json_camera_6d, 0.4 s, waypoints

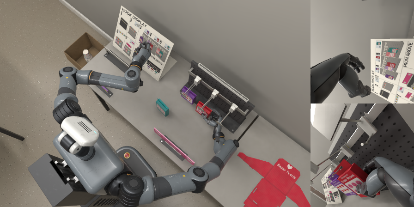R 288 50 1514, -72 -59 36, 68 -70 20, 22, tips 16 26 124, 25 64 125, 6 64 124, -14 43 57. L -83 -293 1465, -31 -58 76, -77 61 16, 54, tips 17 -12 124, 27 -82 125, 6 -82 125, -13 -40 67. Base. Camera 1584, -5 -34 -94
{"right": {"position": [0.288, 0.050, 1.514], "rotation": [-0.135, -0.390, -0.911, 0.682, -0.704, 0.200], "gripper": 0.022, "thumb": [0.016, 0.026, 0.124], "index": [0.025, 0.064, 0.125], "middle": [0.006, 0.064, 0.124], "ring": [-0.014, 0.043, 0.057]}, "left": {"position": [-0.083, -0.293, 1.465], "rotation": [0.555, 0.537, 0.636, -0.774, 0.614, 0.157], "gripper": 0.054, "thumb": [0.017, -0.012, 0.124], "index": [0.027, -0.082, 0.125], "middle": [0.006, -0.082, 0.125], "ring": [-0.013, -0.040, 0.067]}, "base": [0.000, 0.000, 0.000]}

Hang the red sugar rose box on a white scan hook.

{"right": {"position": [0.298, 0.038, 1.519], "rotation": [-0.136, -0.391, -0.910, 0.684, -0.702, 0.199], "gripper": 0.007, "thumb": [0.019, 0.051, 0.116], "index": [0.024, 0.049, 0.120], "middle": [0.006, 0.054, 0.119], "ring": [-0.013, 0.043, 0.057]}, "left": {"position": [-0.083, -0.293, 1.465], "rotation": [0.555, 0.537, 0.636, -0.774, 0.614, 0.157], "gripper": 0.054, "thumb": [0.017, -0.011, 0.124], "index": [0.026, -0.082, 0.125], "middle": [0.006, -0.082, 0.125], "ring": [-0.013, -0.040, 0.066]}, "base": [0.000, 0.000, 0.000]}
